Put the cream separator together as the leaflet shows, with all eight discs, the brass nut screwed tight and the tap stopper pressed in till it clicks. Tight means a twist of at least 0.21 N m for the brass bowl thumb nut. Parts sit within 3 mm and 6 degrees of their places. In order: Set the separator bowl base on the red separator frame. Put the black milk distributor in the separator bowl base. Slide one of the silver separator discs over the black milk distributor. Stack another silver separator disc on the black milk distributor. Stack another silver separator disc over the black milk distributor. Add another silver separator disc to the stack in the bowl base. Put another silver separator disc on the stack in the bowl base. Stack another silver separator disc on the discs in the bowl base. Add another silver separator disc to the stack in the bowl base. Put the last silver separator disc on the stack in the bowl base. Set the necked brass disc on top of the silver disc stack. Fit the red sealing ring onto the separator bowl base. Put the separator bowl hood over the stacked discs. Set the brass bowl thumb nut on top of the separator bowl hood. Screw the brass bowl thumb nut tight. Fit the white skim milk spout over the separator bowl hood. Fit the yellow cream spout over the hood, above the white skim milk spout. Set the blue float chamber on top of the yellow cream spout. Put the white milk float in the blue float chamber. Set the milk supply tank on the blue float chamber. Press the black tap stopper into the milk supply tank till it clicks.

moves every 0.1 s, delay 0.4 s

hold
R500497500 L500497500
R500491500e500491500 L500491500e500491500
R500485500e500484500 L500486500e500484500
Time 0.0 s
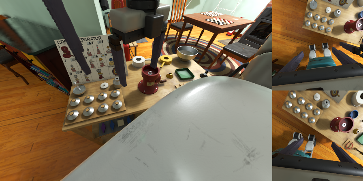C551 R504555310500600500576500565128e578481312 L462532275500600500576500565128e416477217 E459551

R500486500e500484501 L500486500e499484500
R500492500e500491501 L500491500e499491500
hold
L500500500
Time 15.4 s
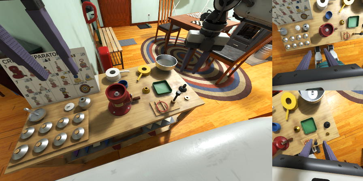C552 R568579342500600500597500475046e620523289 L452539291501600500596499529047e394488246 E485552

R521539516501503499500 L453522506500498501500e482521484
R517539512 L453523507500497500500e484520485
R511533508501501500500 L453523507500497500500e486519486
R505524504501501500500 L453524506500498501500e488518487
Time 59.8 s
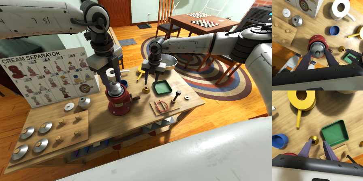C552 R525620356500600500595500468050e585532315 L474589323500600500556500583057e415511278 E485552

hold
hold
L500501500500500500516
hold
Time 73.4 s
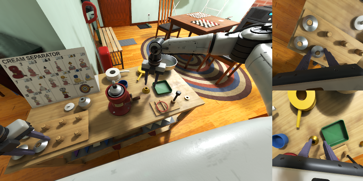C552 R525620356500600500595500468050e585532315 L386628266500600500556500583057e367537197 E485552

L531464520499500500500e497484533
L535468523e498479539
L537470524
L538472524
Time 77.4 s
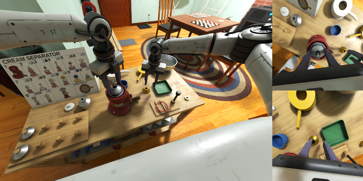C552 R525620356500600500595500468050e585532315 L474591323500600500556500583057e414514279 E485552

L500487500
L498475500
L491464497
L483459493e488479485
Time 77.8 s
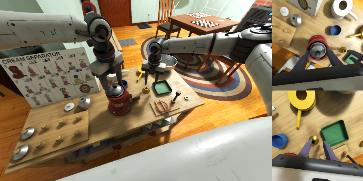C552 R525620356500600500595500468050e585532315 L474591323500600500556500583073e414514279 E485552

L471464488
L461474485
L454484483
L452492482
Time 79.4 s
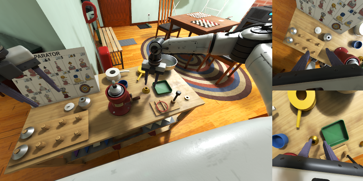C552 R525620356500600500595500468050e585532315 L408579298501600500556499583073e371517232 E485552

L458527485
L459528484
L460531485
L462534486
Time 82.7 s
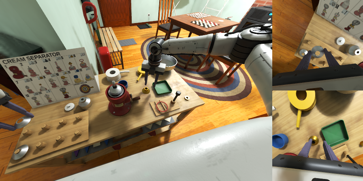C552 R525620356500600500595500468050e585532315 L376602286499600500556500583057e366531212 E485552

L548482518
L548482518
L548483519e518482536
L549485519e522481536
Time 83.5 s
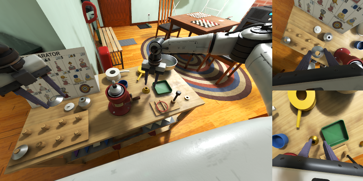C552 R525620356500600500595500468050e585532315 L417583302499600500556501583057e375516241 E485552

L549490519
L550492519
L549493519
L547496518e540495523
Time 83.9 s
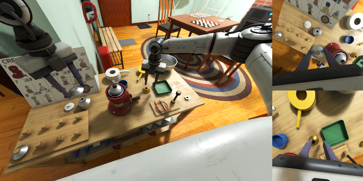C552 R525620356500600500595500468050e585532315 L442576311499600499556501583057e391509261 E485552

L537501514
L526505510
L513505505
hold
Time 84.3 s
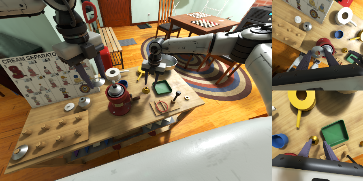C552 R525620356500600500595500468050e585532315 L462573319500600499556501583057e405507271 E485552

hold
hold
L500506501
L499512501
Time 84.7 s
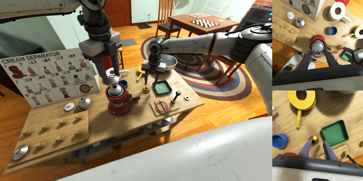C552 R525620356500600500595500468050e585532315 L474574323500600500556500583057e415507276 E485552

L499519500
L500523500
L500524500
L500523500
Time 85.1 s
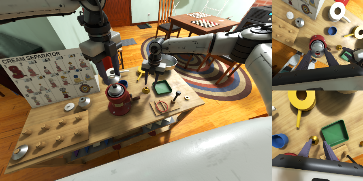C552 R525620356500600500595500468050e585532315 L474575324500600500556500583057e415507277 E485552

L500518500
L500512500
hold
L499501500
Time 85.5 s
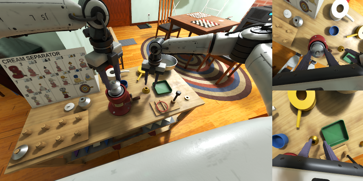C552 R525620356500600500595500468050e585532315 L474585324500600500556500583057e414512278 E485552

L500501500
hold
L500501500500500500516
hold
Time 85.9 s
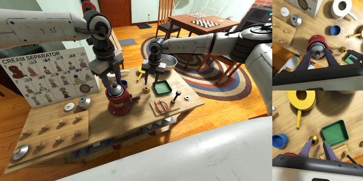C552 R525620356500600500595500468050e585532315 L474590324500600500556500583057e414514279 E485552

hold
hold
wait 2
L500497500
L500487500
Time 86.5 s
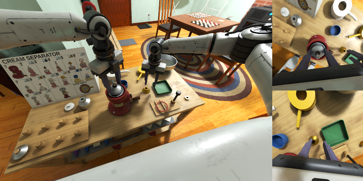C552 R525620356500600500595500468050e585532315 L474590324500600500556500583068e414514279 E485552

L498475499
L492464495e495480490
L483460490
L472466483
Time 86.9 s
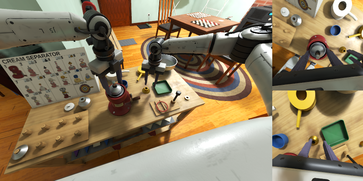C552 R525620356500600500595500468050e585532315 L474590323500600500556500583073e414514279 E485552

L463476477
L457487474
L455496473
L455502473e463504467
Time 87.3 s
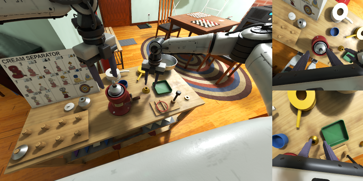C552 R525620356500600500595500468050e585532315 L468574320500600500556500583073e411507274 E485552

L455506473e466506465
L455510473
L456513473
L456515473
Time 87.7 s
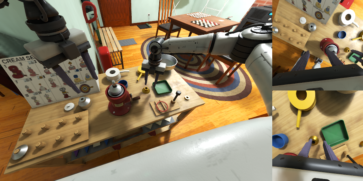C552 R525620356500600500595500468050e585532315 L447569308500600501556499583073e390506258 E485552

L457517474
L458518474e480518459
L458519475e484518459
L458520475e487521458
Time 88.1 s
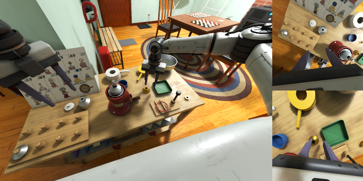C552 R525620356500600500595500468050e585532315 L429573297500600501556499583073e379510245 E485552

L459522475e490523458
L460524476e494522460
L460525476
L461526476
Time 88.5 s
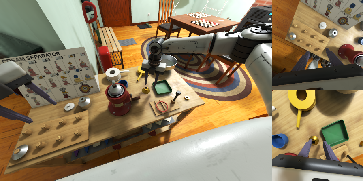C552 R525620356500600500595500468050e585532315 L410582286500600501556499583073e369519226 E485552

L462527477
L463529478
L464532479
L465534480
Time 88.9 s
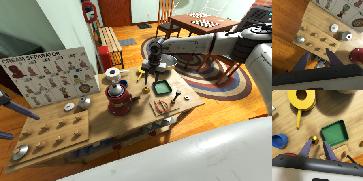C552 R525620356500600500595500468050e585532315 L392593275501600500556499583073e366530207 E485552

L469537481
L476539485
L483540490
L491533495
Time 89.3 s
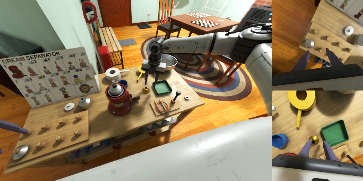C552 R525620356500600500595500468050e585532315 L376606265501600500556500583073e368537192 E485552

L497524499
L500512500
hold
hold
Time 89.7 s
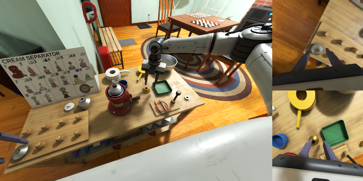C552 R525620356500600500595500468050e585532315 L366624259500600500556500583073e369539186 E485552

hold
L500500500500500500481
hold
hold
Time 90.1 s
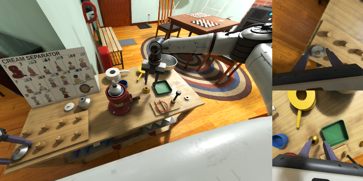C552 R525620356500600500595500468050e585532315 L366628259500600500556500583073e369539188 E485552

hold
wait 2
L500498500
L500487501500500500496
L501475502
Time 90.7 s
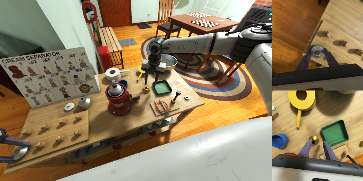C552 R525620356500600500595500468050e585532315 L366628259500600500556500583057e369539187 E485552

L509464505
L517458510
L526459516
L534463521
L539469523
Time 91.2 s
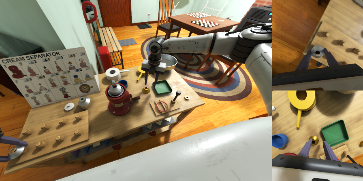C552 R525620356500600500595500468050e585532315 L366622260500600500556500583057e369539186 E485552

L541472524e495486535
L542475525e496481538
L543477526e499478543
L544479527
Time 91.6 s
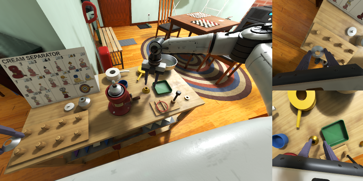C552 R525620356500600500595500468050e585532315 L380603267499600500556500583057e367536195 E485552

L544480527
L544482527
L545483527
L545484527e518478546
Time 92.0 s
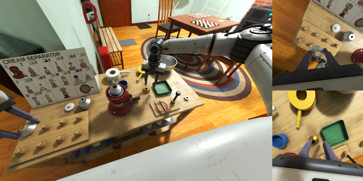C552 R525620356500600500595500468050e585532315 L398592279499600500556501583057e366526214 E485552

L545485527e523477545
L546486528
L546487528
L546488527
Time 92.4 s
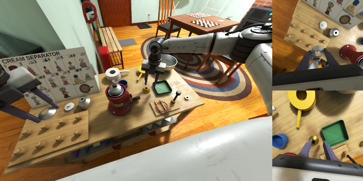C552 R525620356500600500595500468050e585532315 L416585289499600499556501583057e370520230 E485552

L546489528
L546490528e539488535
L546491528
L546492528
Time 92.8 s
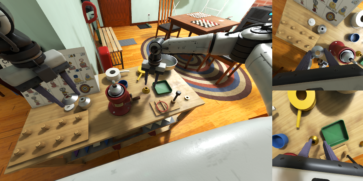C552 R525620356500600500595500468050e585532315 L439578303499600499556501583057e386510255 E485552

L544496527
L535502521
L524505515
L511504508
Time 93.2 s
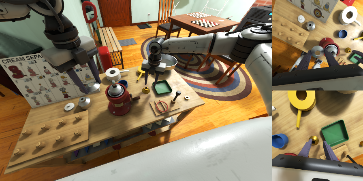C552 R525620356500600500595500468050e585532315 L457574313500600499556501583057e399506267 E485552

hold
hold
hold
L500505500
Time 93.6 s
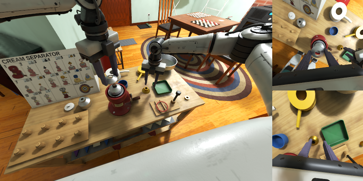C552 R525620356500600500595500468050e585532315 L473574323500600499556501583057e415507276 E485552

L500512500
L500519500
L500522500
L500523500e500505502
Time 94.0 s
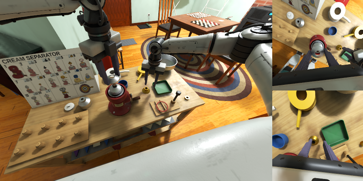C552 R525620356500600500595500468050e585532315 L474574323500600500556500583057e415507276 E485552

L499521500e500505502
L500516500e499507502
L500512500
hold
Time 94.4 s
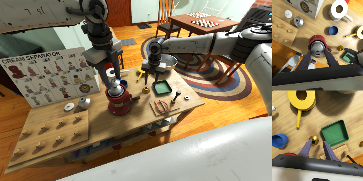C552 R525620356500600500595500468050e585532315 L474583323500600500556500583057e415511278 E485552

hold
hold
L500501500500500500518
hold
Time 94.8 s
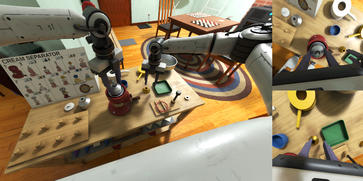C552 R525620356500600500595500468050e585532315 L474589323500600500556500583057e414513278 E485552

hold
hold
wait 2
R496501499 L499494500
R489503497 L499485500
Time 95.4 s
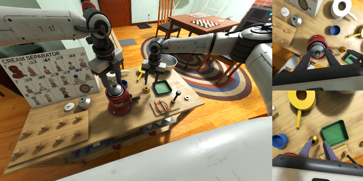C552 R525620356500600500595500468050e585532315 L474590323500600500556500583075e414513278 E485552

R485508495 L492482500
R487516496 L479486501
R492520497 L467493501500501500500
R497519499 L457500501500502500500
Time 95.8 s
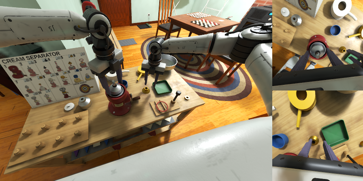C552 R524620355500600500595500468050e583532315 L474588323500600500556500583075e414512278 E485552

R500513500 L452506502500503500500
L451510502499503501500
R500501500 L452514501499503501500
R500500500 L453518501500504500500e476509483
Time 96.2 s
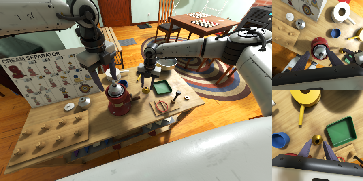C552 R519627354500600500595500468050e579536317 L463583324500600500557500582075e405512273 E485552

L455521501500504500500
L457524502500503501500
L462530502500503501500
L468534501
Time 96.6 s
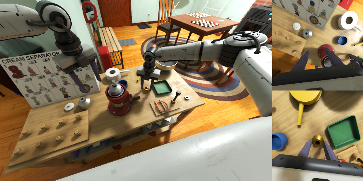C552 R519629354500600500595500468050e579537317 L441588324500600500561500579075e393516265 E485552

L477533500500502500500
L488529500
L495520501
L498508501
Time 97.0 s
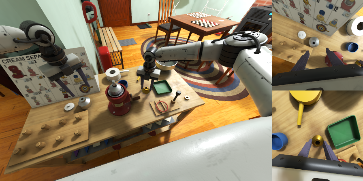C552 R519629354500600500595500468050e579537317 L423600325500600499565501576075e386523261 E485552

L500501500
hold
hold
hold
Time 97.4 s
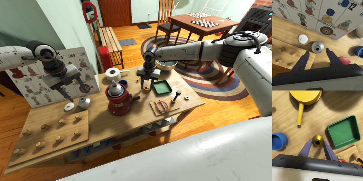C552 R519629354500600500595500468050e579537317 L418611325500600499566500575075e385528260 E485552

R500500500500500500470
hold
hold
hold
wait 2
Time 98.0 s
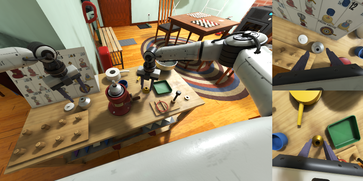C552 R519629354500600500595500468050e579537317 L418611325500600500566500575075e385528260 E485552

R500498500
R500488500
R499476499500500500490
R495464497 L500500500
R491455494
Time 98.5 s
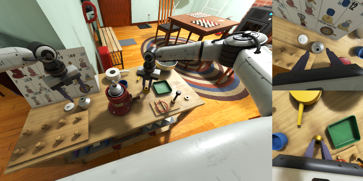C552 R519629354500600500595500468026e579537317 L418611325500600500566500575075e385528260 E485552

R486451491e496476499
R481452488e492475499
R477455485e487478500
R475457483e485477499
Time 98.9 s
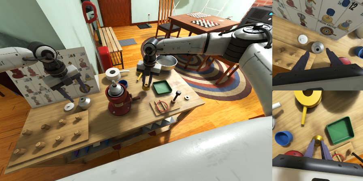C552 R517614352500600501595500468026e581530316 L418611325500600500566500575075e385528260 E485552

R473458482
R471460481
R469463479
R468465478
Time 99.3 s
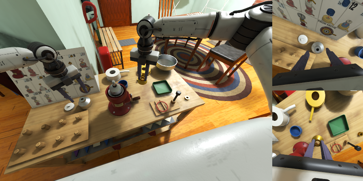C552 R507594346500600501595500468026e576519316 L418611325500600500566500575075e385528260 E485552

R466467477
R464470476
R463477476
R465485477
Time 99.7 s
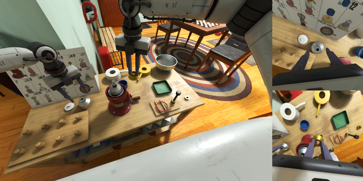C552 R496579338501600500595500468026e568513315 L418611325500600499566500575075e385528260 E485552

R475499483
R485510490
R493510496
hold
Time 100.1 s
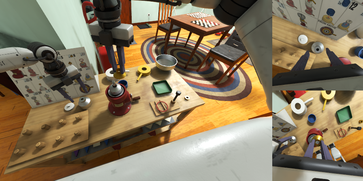C552 R478566326501600500595499468026e551505312 L418611325500600500566500575075e385528260 E485552

hold
hold
R501505500e501499500
R501511499e502501501
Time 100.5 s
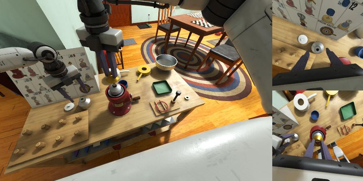C552 R474569324500600500595500468026e548507312 L418611325500600500566500575075e385528260 E485552

R501517499
R500521500
R500522500
R500521500
R501516500
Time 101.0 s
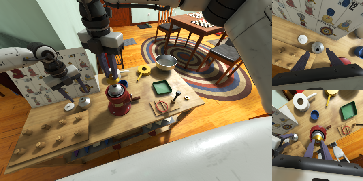C552 R474572323500600500595500468026e548507313 L418611325500600500566500575075e385528260 E485552

R500511500
R500505500
hold
R500500500
